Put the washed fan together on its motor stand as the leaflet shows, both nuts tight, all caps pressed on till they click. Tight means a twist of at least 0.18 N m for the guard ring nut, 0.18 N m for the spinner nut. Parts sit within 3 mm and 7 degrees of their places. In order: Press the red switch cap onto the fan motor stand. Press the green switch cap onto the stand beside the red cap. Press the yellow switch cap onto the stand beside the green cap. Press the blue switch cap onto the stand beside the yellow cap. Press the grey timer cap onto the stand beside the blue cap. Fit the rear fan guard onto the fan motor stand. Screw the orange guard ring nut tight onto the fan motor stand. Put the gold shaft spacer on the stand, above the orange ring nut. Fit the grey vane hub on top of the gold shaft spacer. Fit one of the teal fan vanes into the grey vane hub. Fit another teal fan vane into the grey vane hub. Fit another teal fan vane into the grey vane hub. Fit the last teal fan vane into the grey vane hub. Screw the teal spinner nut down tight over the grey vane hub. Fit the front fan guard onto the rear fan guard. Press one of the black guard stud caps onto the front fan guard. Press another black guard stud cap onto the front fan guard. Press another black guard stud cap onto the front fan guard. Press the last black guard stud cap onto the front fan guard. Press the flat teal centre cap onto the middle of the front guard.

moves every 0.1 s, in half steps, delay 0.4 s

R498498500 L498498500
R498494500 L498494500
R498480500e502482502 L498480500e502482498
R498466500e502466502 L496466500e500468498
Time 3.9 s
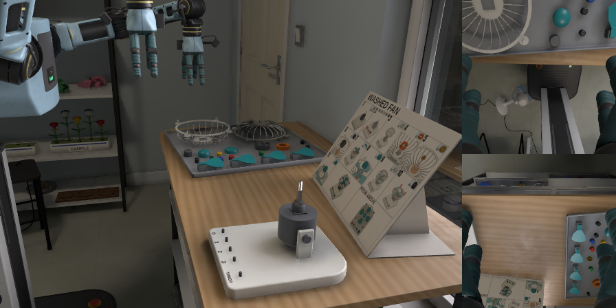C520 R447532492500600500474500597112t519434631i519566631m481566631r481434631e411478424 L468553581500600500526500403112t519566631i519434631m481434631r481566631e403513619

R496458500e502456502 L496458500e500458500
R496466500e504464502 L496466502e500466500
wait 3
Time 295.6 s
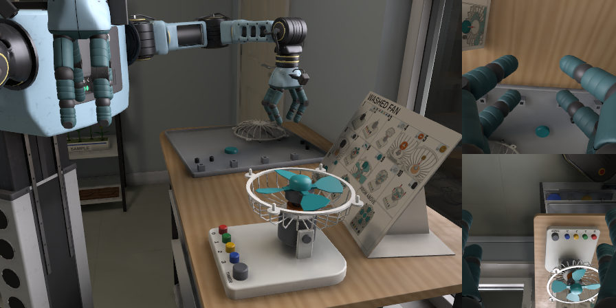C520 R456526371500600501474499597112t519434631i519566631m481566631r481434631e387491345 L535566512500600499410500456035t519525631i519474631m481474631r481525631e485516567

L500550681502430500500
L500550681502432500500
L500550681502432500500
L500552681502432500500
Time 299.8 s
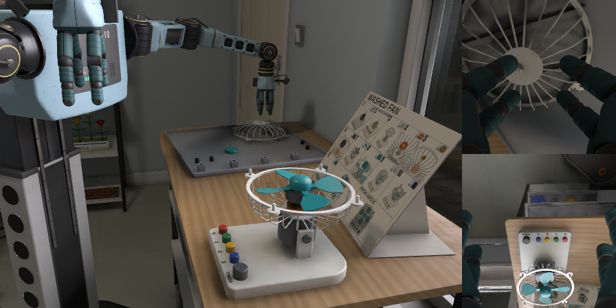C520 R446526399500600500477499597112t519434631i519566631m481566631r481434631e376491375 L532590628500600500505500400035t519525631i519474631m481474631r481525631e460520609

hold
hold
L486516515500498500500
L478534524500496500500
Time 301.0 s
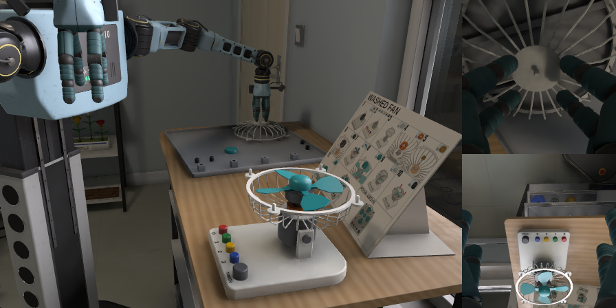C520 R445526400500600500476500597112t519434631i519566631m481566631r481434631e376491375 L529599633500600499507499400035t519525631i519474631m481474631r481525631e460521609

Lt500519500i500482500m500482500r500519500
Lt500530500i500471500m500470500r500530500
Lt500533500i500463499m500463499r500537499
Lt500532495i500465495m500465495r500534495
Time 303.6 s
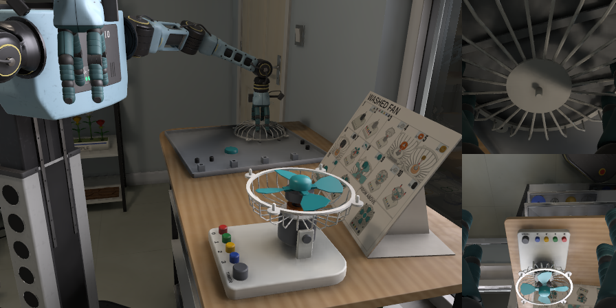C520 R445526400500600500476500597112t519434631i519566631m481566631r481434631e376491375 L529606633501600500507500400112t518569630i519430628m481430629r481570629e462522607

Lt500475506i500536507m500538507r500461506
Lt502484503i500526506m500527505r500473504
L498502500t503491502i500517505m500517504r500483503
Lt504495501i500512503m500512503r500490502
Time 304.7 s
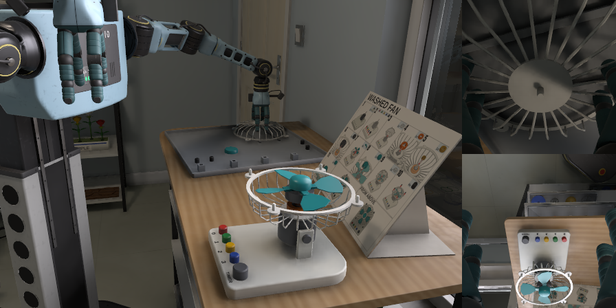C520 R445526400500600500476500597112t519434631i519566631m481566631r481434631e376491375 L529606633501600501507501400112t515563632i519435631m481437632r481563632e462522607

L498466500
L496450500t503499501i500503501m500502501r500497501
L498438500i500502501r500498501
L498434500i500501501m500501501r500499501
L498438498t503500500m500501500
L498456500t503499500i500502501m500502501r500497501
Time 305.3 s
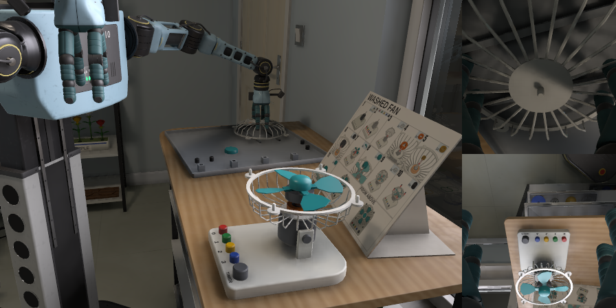C520 R446526400500600500476500597112t519434631i519566631m481566631r481434631e376491375 L529604633500600500507500400112t516564631i519435631m481437632r481564631e461522608

L498474498t503496501i500506502m500506502r500493502
Li500507502
Lt503497501i500506502r500494502
Lt503498501i500504501m500504501r500496501
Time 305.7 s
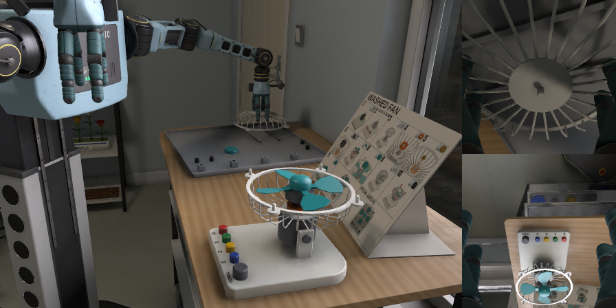C520 R445526400500600500476500597112t519434631i519566631m481566631r481434631e376491375 L529595633501600501507500400112t516564632i519435631m481436632r481564632e458520610

L496496500i500503501m500503501r500497501
Lt503499501i500502501m500502501r500498501 B501499500
B505493500
Li500503501m500503501 B513481500
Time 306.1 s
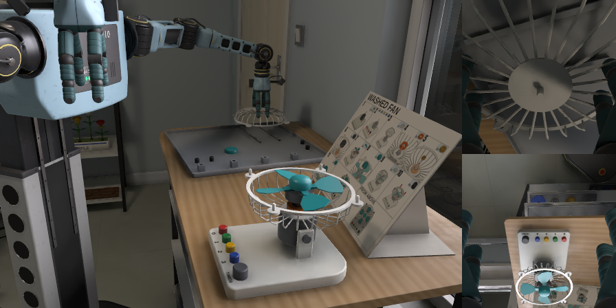C520 R445526400500600500476500597112t519434631i519566631m481566631r481434631e376491375 L529592633501600500507500400112t516564632i519435632m481437632r481563632e458519610

Lt503496501i500507502m500507502r500493502 B522468500
Lt503494501i500510503m500510502r500490502 B529459500
Li500511503 B533454500
Li500509503 B533453501
Lt503496501i500507502m500506502r500494502 B530458501
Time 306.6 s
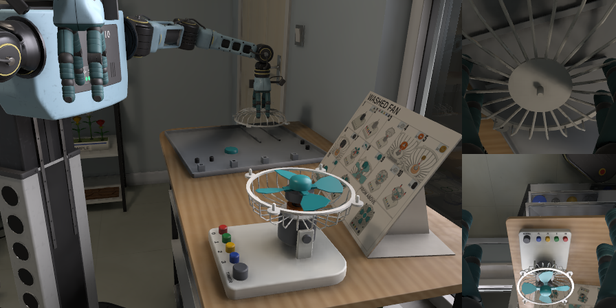C520 R446525398500600500476500597112t519434631i519566631m481566631r481434631e377491371 L529593631501600500507500400112t516564632i519434631m481436632r481564632e458519606

Lt503498501i500504501m500504501r500496501 B523468500
Lt503499501i500503501m500503501r500497501 B513481500
Li500502501m500501501r500498501
Lt503499501i500501501r500499501
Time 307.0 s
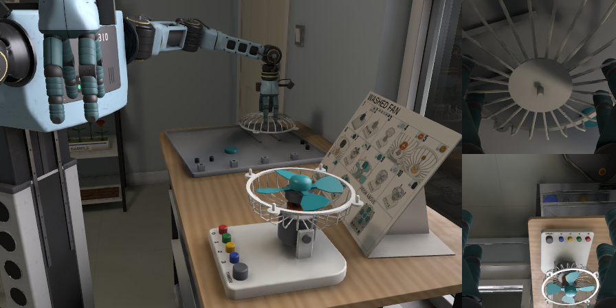C520 R452526374500600501476499597112t519434631i519566631m481566631r481434631e382491350 L535591607501600501507501400111t516563631i519436632m481437632r481563632e463519585

Lt503499500m500501500
Lr500498501
Lt503497501i500505502m500505502r500495502
Li500505501m500504501r500495501
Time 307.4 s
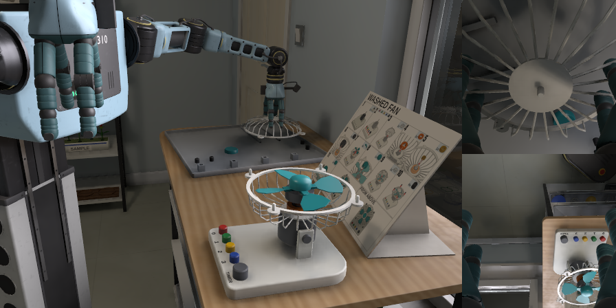C520 R455526363500600501476499597112t519434631i519566631m481566631r481434631e385491339 L537591596501600501507501400112t516564631i519435631m481437632r481564631e466519574

Lt502498501i500504501m500503501r500497501
Lt502499500i500503500m500502500
Li500502501r500498501
Lm500501500r500498500
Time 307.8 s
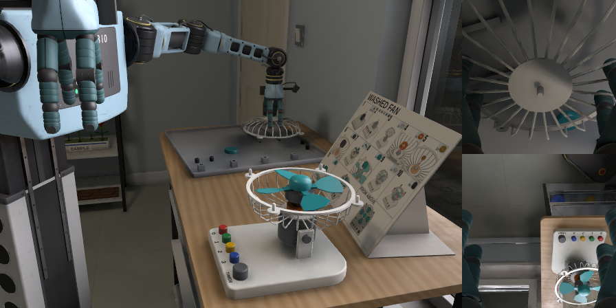C520 R455526365500600500476500597112t519434631i519566631m481566631r481434631e385491339 L537592598500600500507500400112t516564631i519434632m481436631r481564632e466519575

Lt503499501i500501501r500499501
Lt503500500r500499500
Li500501500
Lr500499500
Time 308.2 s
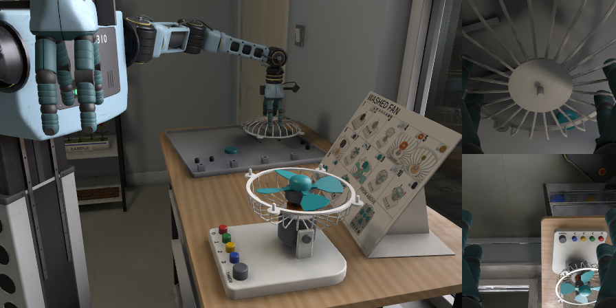C520 R454526365500600500476500597112t519434631i519566631m481566631r481434631e385491339 L537592598501600500507500400112t516564631i519435631m481436631r481564632e466519575

L497492488500504500500m500500501
L498484462500510500500
L497470425500520500500
L495456387500530500500m500501500
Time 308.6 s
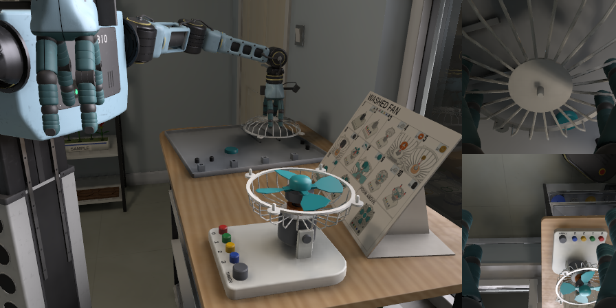C520 R454526365500600500476500597112t519434631i519566631m481566631r481434631e385491339 L537592598501600500507500400112t516565631i519434631m481436631r481564631e466519575

L494442359500540500500
L494436341500544500500
L493434332500546500500
L493432330498548500500
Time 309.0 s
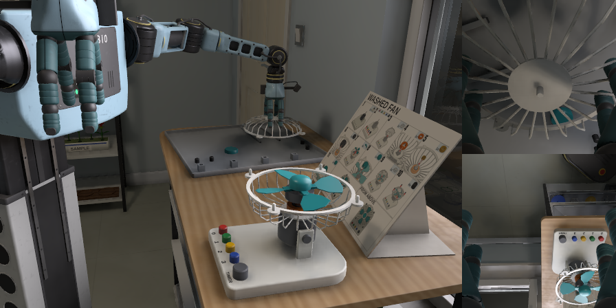C520 R454526365500600500476500597112t519434631i519566631m481566631r481434631e385491339 L537590592500600500501500400112t516565631i519434631m481435632r481564631e464518575

L493432330498548502500
L493432328498548502500
L493434328498548502500
L493438326498548502500
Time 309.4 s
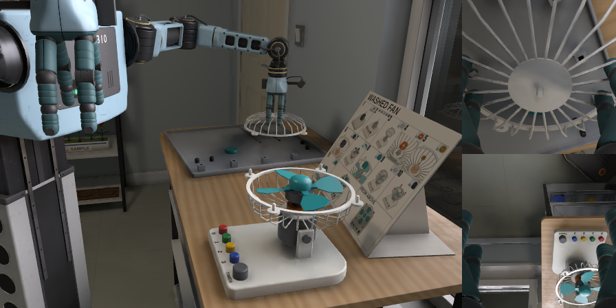C520 R454526365500600500476500597112t519434631i519566631m481566631r481434631e385491339 L537581569501600501479501402112t516565631i519434631m481436631r481564631e461517577

L493440326498548502500
L494446322498550500500
Re502500500 L494450322500550500500e595502437
L494456322500550500500
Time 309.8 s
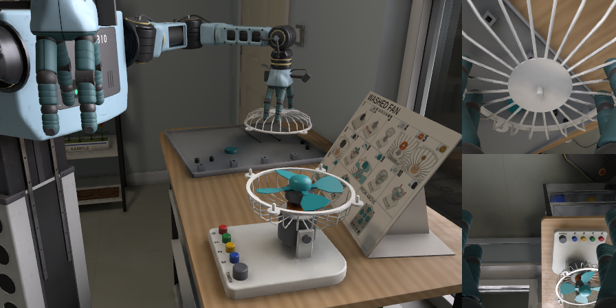C520 R454526364500600500476500597112t519434631i519566631m481566631r481434631e385491339 L536571543501600501456501410112t516565631i519434631m481436631r481564631e465517575

L494460322500550500500
L494468320498550500500
L492474320498550500500
L492480318498552500500
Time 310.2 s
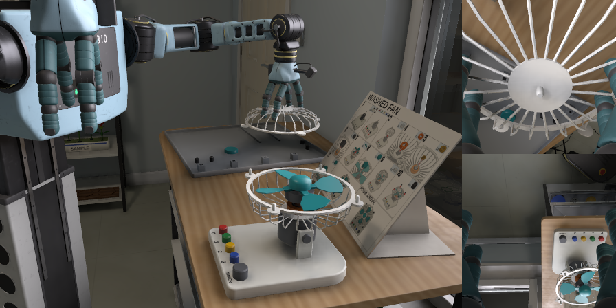C520 R454526364500600500476500597112t519434631i519566631m481566631r481434631e385491339 L536563517501600501434501425112t516565631i519434631m481436631r481564631e477518568

Re504500500 L492482320498552500500e580490367
L492486318498552500500
L494488319498550500500
L492492318498550500500
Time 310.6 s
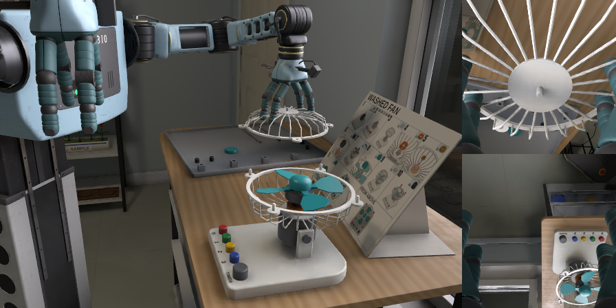C520 R454526364500600500476500597112t519434631i519566631m481566631r481434631e385491339 L535559489501600501417501444112t516565631i519434631m481436631r481564631e492518554

L494494320498550498500
L492500322498550498500
L492508336498548498500
L494520361498540498500
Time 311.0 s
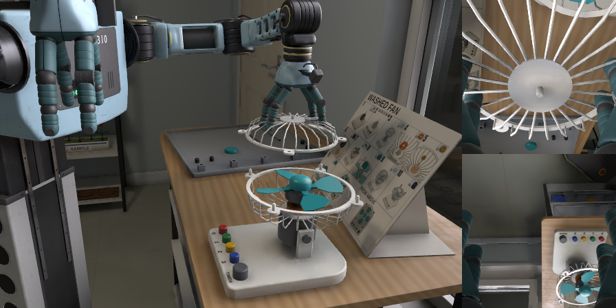C520 R454526364500600500476500597112t519434631i519566631m481566631r481434631e385491339 L534557462500600501405500469112t516565631i519434631m481436631r481564631e503517534

L496532399498530498500
L498544441
L499546474
L501534494
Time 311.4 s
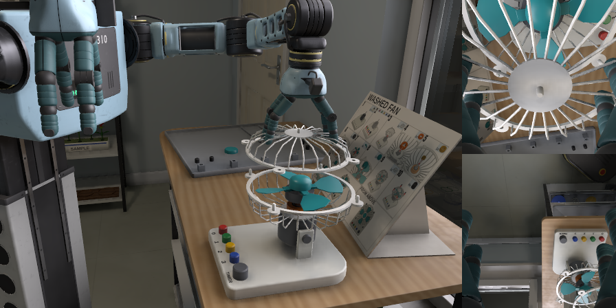C520 R454526364500600500476500597112t519434631i519566631m481566631r481434631e385491339 L533557435500600501400500494112t517565631i519434631m481436631r481564631e507515509

hold
hold
hold
hold
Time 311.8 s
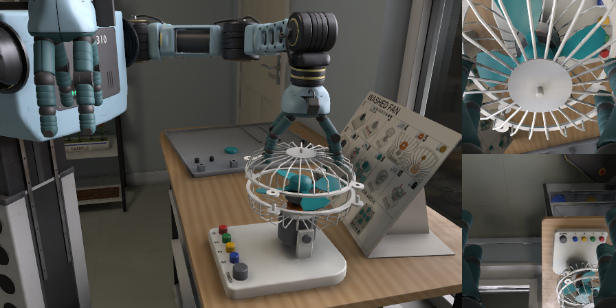C520 R454526364500600500476500597112t519434631i519566631m481566631r481434631e385491339 L533563425500600501400500504112t517565631i519434631m481436631r481564631e505517496

hold
hold
hold
L499498506
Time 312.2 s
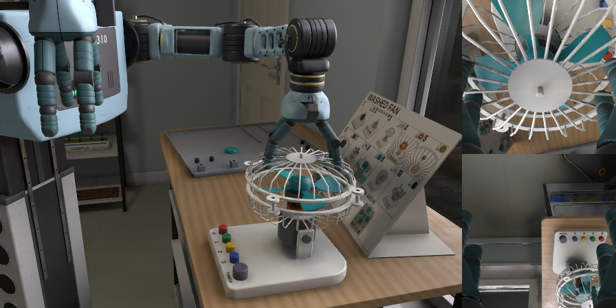C520 R454526364500600500476500597112t519434631i519566631m481566631r481434631e385491339 L533565425501600500400501504112t517565631i519434631m481436631r481564631e505518496

L499498508
hold
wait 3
L500504502498500500500
L502508502
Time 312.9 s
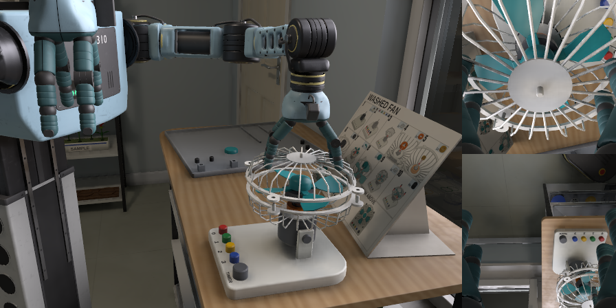C520 R454526364500600500476500597112t519434631i519566631m481566631r481434631e385491339 L533565425501600500400501504112t517565631i519434631m481436631r481564631e505518497

L502512502
L500512502
L500512502
L498512504
L498512504
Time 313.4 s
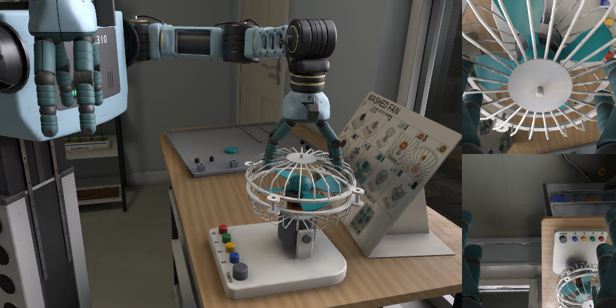C520 R454526364500600500476500597112t519434631i519566631m481566631r481434631e385491339 L533565425501600500400501504112t517565631i519434631m481436631r481564631e505518497

L498512504
L498512504
L500512504
L500510504
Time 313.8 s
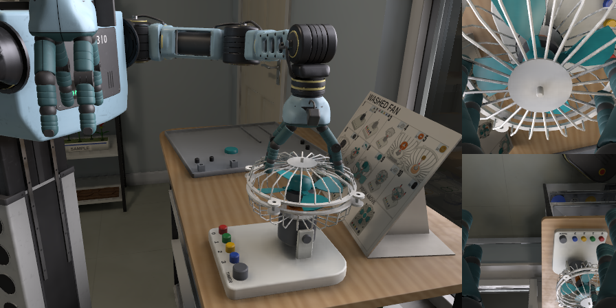C520 R454526364500600500476500597112t519434631i519566631m481566631r481434631e385491339 L534567425501600499400501504112t517565631i519434631m481436631r481564631e505519497

hold
L498502502
hold
hold
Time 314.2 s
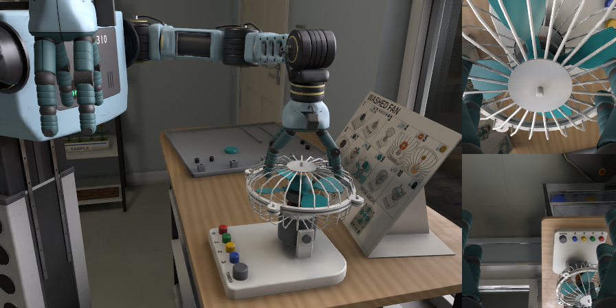C520 R454526364500600500476500597112t519434631i519566631m481566631r481434631e385491339 L534569425501600500400501504112t517565631i519434631m481436631r481564631e505520497

Lt502501500i500499500m500499500r500501500
Lt502506497i500495497m500493497r500507497
Lt502512494i500489494m500488493r500512493
Lt502513493i500488493m500486492r500514492
Lt501511493i500489493m500488492r500513492
Lt501508495i500491494m500490494r500510493
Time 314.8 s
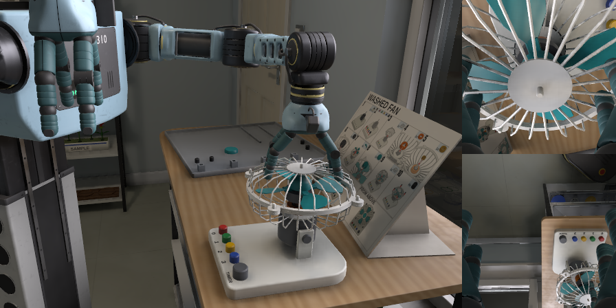C520 R454526364500600500476500597112t519434631i519566631m481566631r481434631e385491339 L534570425501600499400501504112t517565631i519434631m481435631r481564631e505520497

Lt500505496i500494495m500493495r500508494
Lt500500499i500499499m500499499r500503498
L500492504t500498501i500502501m500502501r500499501
L500480504m500503502r500498502
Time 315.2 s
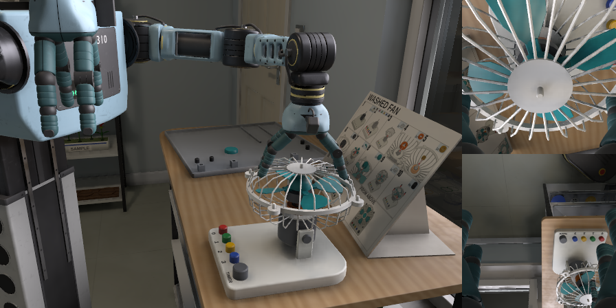C520 R454526364500600500476500597112t519434631i519566631m481566631r481434631e385491339 L534570425501600500400501504112t519578624i519423625m481424625r481576625e505520497

L500466504
L498452504t500499501r500498501
L498454504
L498466502
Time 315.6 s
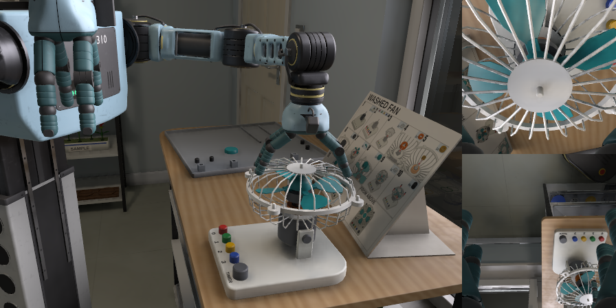C520 R454526364500600500476500597112t519434631i519566631m481566631r481434631e385491339 L534570425501600500400501504112t519580621i519419622m481419621r481582621e505520497

L498482502
hold
hold
hold
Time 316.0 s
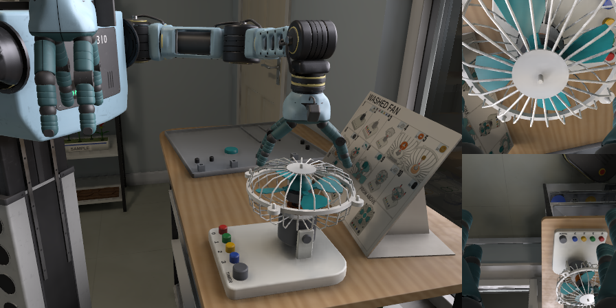C520 R454526364500600500476500597112t519434631i519566631m481566631r481434631e385491339 L534564426501600499400501504112t519579623i519420623m481421623r481579623e505518497

L497482508500498500500t500488507i500512507m500511507r500489507
L494468520500494500500
L487466549502482500500t500489507i500512507m500511507r500489507
L480476582504470500500t500490503i500510504m500511504r500489504
L472490620508454501500t500490501i500509502m500511502r500489502
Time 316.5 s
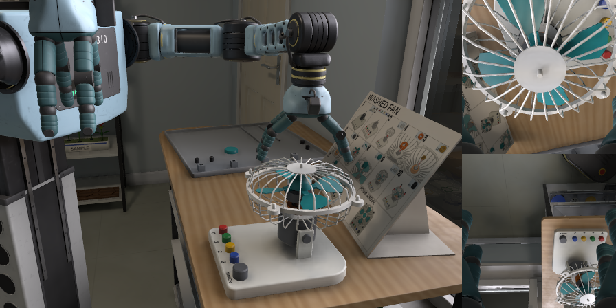C520 R454526364500600500476500597112t519434631i519566631m481566631r481434631e385491339 L534562425501600499400501504112t519579623i519420623m481421623r481579623e505517497

L465500647510444503500t500487500i500513501m500511501r500490501
L460508663512438503500t500488500i500513500m500513500r500487500
L457512671512434505500t500488500i500513500m500512500r500488500
L455516670511432507500t500488500i500512500m500512500r500488500
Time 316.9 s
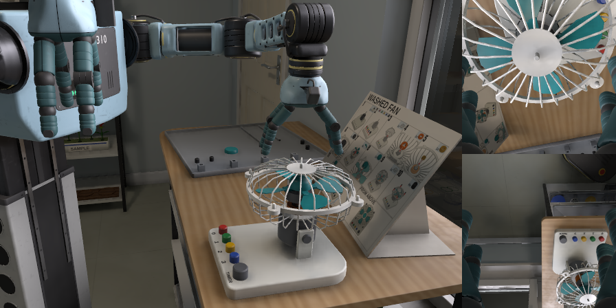C520 R454526364500600501476499597112t519434631i519566631m481566631r481434631e385491339 L532558430501600500400501497112t519566631i519433630m481432630r481567630e506515502

L455518670511432507500t500488500i500513500m500512500r500488500
L453524668511432509500t500488500i500513500m500512500r500488500
L449530666511434509500t500488500i500512500m500512500r500488500
L446536661511434511500t500488500i500512500m500512500r500488500
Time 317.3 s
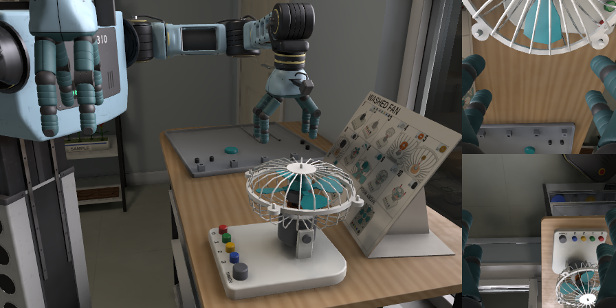C520 R454526364500600501476499597112t519434631i519566631m481566631r481434631e385492339 L527559453500600504405501468087t519551631i519447631m481447631r481553631e506517523

L440542659509434511500t500488500i500512500m500512500r500488500
L437550652509434511500t500488500i500512500m500512500r500488500
L433558650507436511500t500495500i500512500m500512500r500488500
L429564644507436511500t500495500i500505500m500511500r500493500
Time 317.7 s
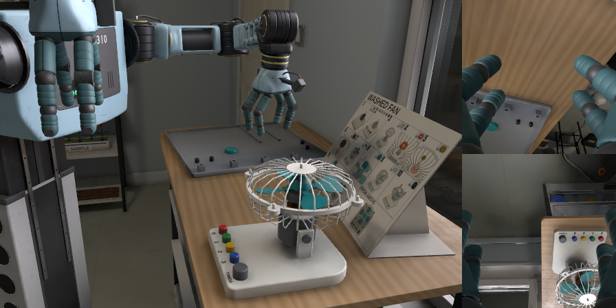C520 R454526364500600501476499597112t519434631i519566631m481566631r481434631e385491339 L521562478494600508422501437059t519536631i519461631m481460631r481540631e498519545

L426570639505438511500t500497500i500505500m500505500r500494500
L424574635505438511500t500497499i500503499m500503499r500496499
L423578631503440510500t500491497i500515495m500513495r500485495
L421580629503442510500t500497499i500505499m500505499r500495499e369472541
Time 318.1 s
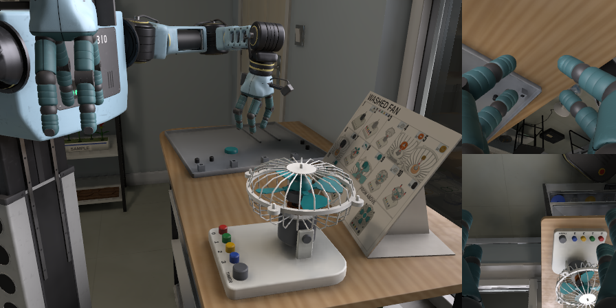C520 R454526364500600501476499597112t519434631i519566631m481566631r481434631e385491339 L512569501487599508447500415032t519523631i519474631m481473631r481527631e483520564

L421580627503442510500t500493498i500511497m500512496r500488496e377472528
L421582627501442510500t500504502i500495502m500495502r500505502e386474517
L423582625501442510500i500495502e397474510
L428578617499446508500
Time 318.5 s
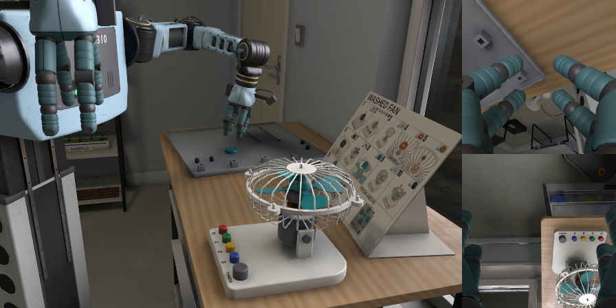C520 R454526364500600500476499597112t519434631i519566631m481566631r481434631e385491339 L501580522479598505478500403022t519519630i519481630m481481630r481519630e462517576

L435574606499452508500
L449564583499462506500
L464554559500474504500
L479536534
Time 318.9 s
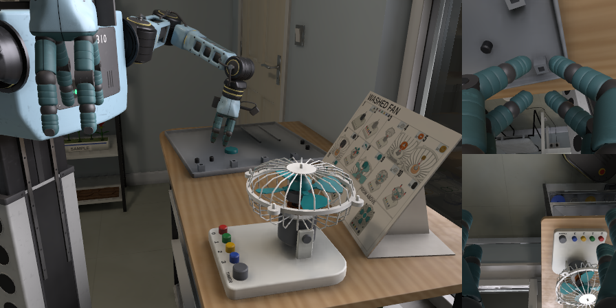C520 R454526364500600500476500597112t519434631i519566631m481566631r481434631e385491339 L490593541473596498508500400017t519517630i519484630m481485630r481515630e444513580

L490520517502494500500
L495508506
hold
hold
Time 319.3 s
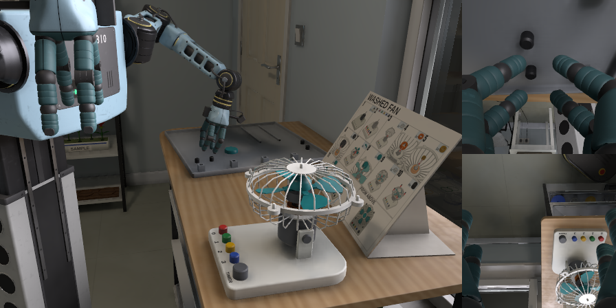C520 R454526364500600500476500597112t519434631i519566631m481566631r481434631e385491339 L481604555471595490530499405022t519519631i519481631m481481631r481519631e436510580

hold
hold
hold
L498498498
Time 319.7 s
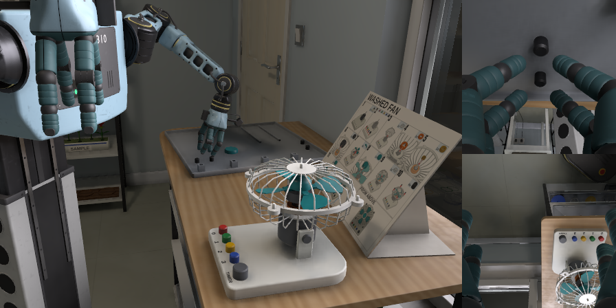C520 R454526364500600500476500597112t519434631i519566631m481566631r481434631e385491339 L480606557471595490533500406022t519519631i519481631m481481631r481519631e436510580

L498498496
hold
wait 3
L500520500
L502536500
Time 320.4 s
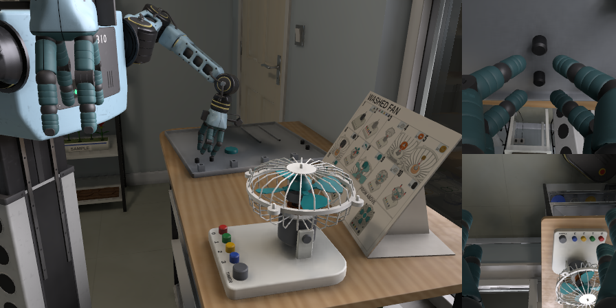C520 R454526364500600500476500597112t519434631i519566631m481566631r481434631e385491339 L480606557471595490533500406022t519519631i519481631m481481631r481519631e436510580

L500536500
hold
hold
L498502502
hold
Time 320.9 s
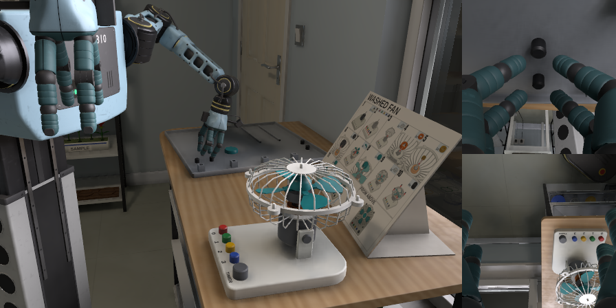C520 R454526364500600500476500597112t519434631i519566631m481566631r481434631e385491339 L480608556471595490533500406022t519519631i519481631m481481631r481519631e438511580

hold
Lt500495500i500504500m500504500r500496500
hold
Lt500495500i500504500r500496500
